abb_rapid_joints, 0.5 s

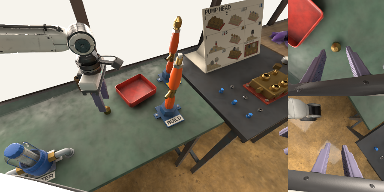R joints 146 61 -127 130 -63 86 157, 320 -257 219, 0 0 -100, 99 -14 0, 30. L joints 97 51 -106 108 91 -78 -22, 439 237 65, 0 0 -100, -98 -20 0, 54. Torso joints 298. Base. Head 12 50. Camera 145 16 502, 63 13 -77, 21 -98 0
T_ROB_R: MoveAbsJ [145.7,61.4,-126.8,130.0,-62.7,86.2,157.3], vmax, fine, tool0;
T_ROB_R: g_MoveTo 30.1;
T_ROB_L: MoveAbsJ [97.3,51.1,-106.3,108.2,91.0,-78.4,-22.0], vmax, fine, tool0;
T_ROB_L: g_MoveTo 53.6;
Set_torso [297.7];
Set_base [0.0,0.0,0.0];
Set_head [12.0,50.1];

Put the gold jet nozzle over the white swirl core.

T_ROB_R: MoveAbsJ [145.7,61.4,-126.9,130.1,-62.8,86.2,157.3], vmax, fine, tool0;
T_ROB_L: MoveAbsJ [93.2,49.4,-109.9,106.3,87.1,-72.7,-21.3], vmax, fine, tool0;
